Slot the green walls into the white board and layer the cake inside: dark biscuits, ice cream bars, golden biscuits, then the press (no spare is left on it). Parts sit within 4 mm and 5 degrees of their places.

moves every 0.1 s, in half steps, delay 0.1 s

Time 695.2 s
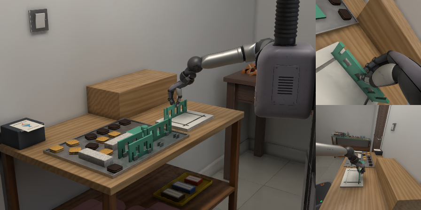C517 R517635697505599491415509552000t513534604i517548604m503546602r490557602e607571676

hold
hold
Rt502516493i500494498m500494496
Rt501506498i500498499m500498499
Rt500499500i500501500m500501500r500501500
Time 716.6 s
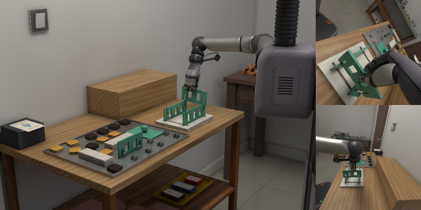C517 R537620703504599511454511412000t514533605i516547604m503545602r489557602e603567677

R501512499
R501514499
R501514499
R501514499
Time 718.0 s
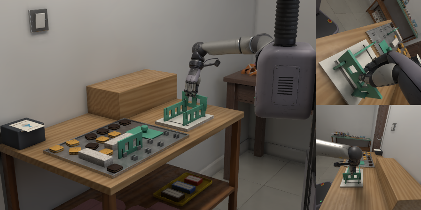C517 R538626703504599510454511412000t514533605i516547604m503545602r489557602e602567677

R503502500
R501504499
R501506499
R497506497
R497508497
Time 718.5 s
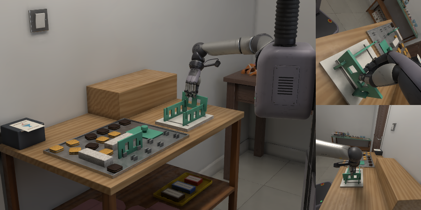C517 R538626703504599511454511412000t514533605i516547603m503545602r489557602e602567677

R497508497
R500508497
R501512499
R500498497
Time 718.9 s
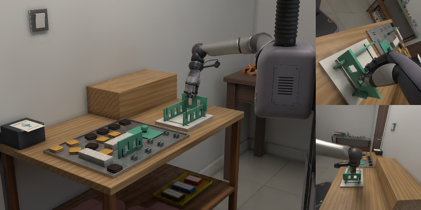C517 R537627703504599511454511412000t514533605i516547603m503545602r489557602e601566677

hold
hold
hold
hold
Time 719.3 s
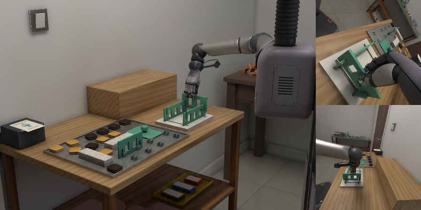C517 R537627703504599510454511412000t514533605i516547603m503545602r489557602e602566677

hold
hold
hold
R499492499
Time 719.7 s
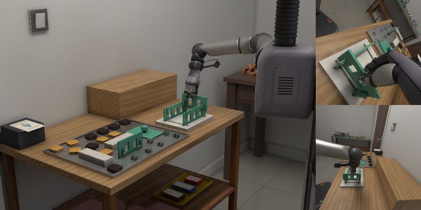C517 R537627703504599510454511412000t514533605i516547603m503545602r489557602e602566677

R499486499
hold
R500494497
hold
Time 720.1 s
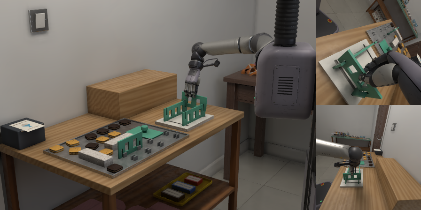C517 R537626703504599511454511412000t514533605i516547603m503545602r489557602e602566677

hold
hold
hold
hold
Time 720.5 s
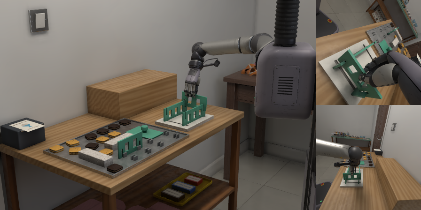C517 R537626703504599511454511412000t514533605i516547603m503545602r489557602e602566677

R499498496
hold
hold
R500498497
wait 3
R501498499
